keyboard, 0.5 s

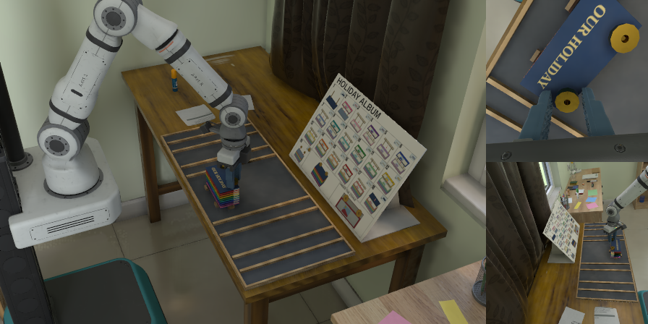R -18 1027 1276, 0 100 0, 42 0 91, 31. Camera 1112, 0 60 80, 100 -1 0

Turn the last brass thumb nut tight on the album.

> q3 x31
